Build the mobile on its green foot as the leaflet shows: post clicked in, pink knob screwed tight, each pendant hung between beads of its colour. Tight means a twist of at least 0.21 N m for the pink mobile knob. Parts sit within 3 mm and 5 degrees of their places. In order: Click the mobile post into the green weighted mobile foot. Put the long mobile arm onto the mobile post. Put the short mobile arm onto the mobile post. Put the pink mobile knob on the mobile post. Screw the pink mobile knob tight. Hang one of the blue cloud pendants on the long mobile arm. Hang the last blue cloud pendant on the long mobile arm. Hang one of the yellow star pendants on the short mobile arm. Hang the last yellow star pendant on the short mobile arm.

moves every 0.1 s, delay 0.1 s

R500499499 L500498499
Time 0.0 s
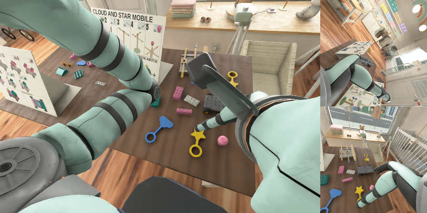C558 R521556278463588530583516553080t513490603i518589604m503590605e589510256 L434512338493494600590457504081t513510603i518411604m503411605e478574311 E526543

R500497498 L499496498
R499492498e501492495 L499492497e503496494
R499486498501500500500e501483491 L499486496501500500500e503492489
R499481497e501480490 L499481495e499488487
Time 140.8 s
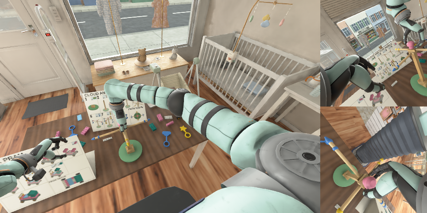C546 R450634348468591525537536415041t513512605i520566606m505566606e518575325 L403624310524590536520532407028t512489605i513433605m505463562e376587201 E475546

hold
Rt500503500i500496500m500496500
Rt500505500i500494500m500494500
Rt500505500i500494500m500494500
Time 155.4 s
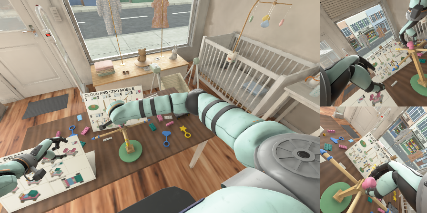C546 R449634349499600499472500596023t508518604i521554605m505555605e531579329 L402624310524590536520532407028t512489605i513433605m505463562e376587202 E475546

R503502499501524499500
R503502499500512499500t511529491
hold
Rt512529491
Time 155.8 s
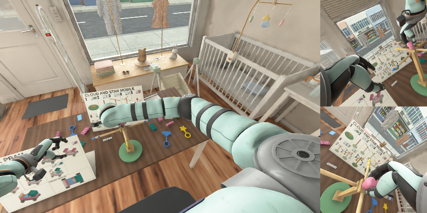C546 R450634349499600500493500600023t508518604i521553605m505555605e527581327 L403624310524590536520532407028t512489605i513433605m505463562e377587202 E475546

hold
R503503499500504500500t513529490
R503503499500510500500
R503502499500510499500
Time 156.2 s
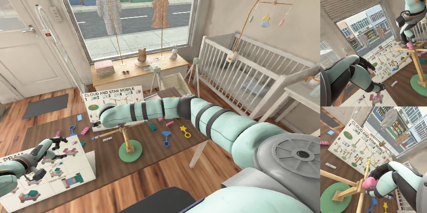C546 R449634349499600500499500600023t509518604i521553605m505555605e525582326 L403624310524590536520532407028t512489605i513433605m505463562e376587202 E475546

R503502499500506499500
hold
Rt514529490
hold
Rt508515497i498492498m500492498 L502493499
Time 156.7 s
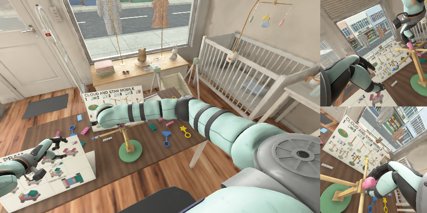C546 R450634349499600501504499600023t510518604i521553605m505555605e524582325 L403624310524590536520532407028t512489605i513433605m505463562e376587202 E475546

R502502499t499500500i500499500m500500501 L501485499
Rt499499500i500501500m500501500 L501474500
Rt499499500i500501500m500502500 L501463500
R502500499t500499499i500501499m500502499 L501463499
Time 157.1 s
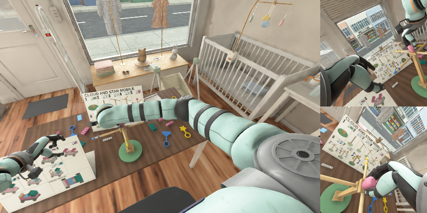C546 R450635349499600500504500600027t509516604i521556606m505556606e524582325 L402616310524590536520532407028t512489605i513433605m505463562e373581202 E475546

R502497499t500498499i500502499m500503499 L502470499
R502491499t501494500i500510500m500508500 L502481499
R502483499t502494500i499513500m500510500 L501491499
R504476500500499500500t503497500i499509500 L502496500
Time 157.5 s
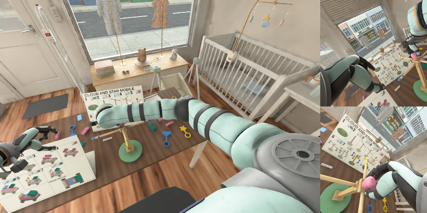C546 R450633349500600500504500600037t510512604i521562605m505562605e524581326 L402605310524590536520532407028t512489605i513433605m505463562e371575202 E475546

R507471501501497499500t502500500i499503500m501504500
R517472504502492497500e517485513
R531474508505486496500
R544477511507481494500t501500501
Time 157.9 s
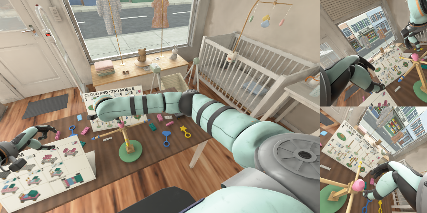C546 R455621351502600503495497600044t512511604i520568605m506568605e534575331 L403605310524590536520532407028t512489605i513433605m505463562e371575203 E475546

R553479514508477492500
R557481515508476492500
R559482516508475492500
R557482515509475491500e568473494
